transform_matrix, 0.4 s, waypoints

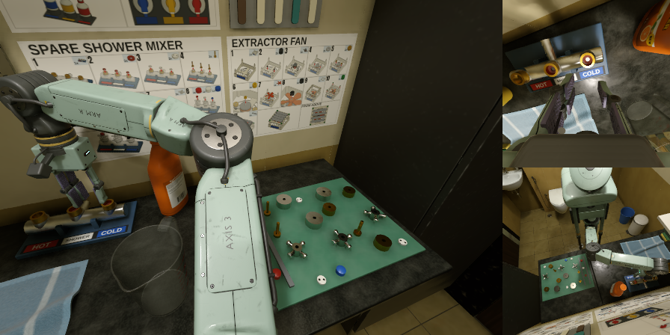R 720 267 133, 1 0 -100, -21 -98 0, 40. Base. Head -13 34. Camera 242 -21 489, 80 -19 -57, -23 -97 0
matrix: 0.978 -0.207 0.006 0.720 -0.207 -0.978 0.003 0.267 0.005 -0.004 -1.000 0.133; gripper: 0.040
base: 0.000 0.000 0.000
head: -0.236 0.600

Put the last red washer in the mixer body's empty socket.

matrix: 0.821 -0.571 -0.003 0.671 -0.571 -0.821 0.002 0.139 -0.004 0.000 -1.000 0.186; gripper: 0.060
head: -0.233 0.600
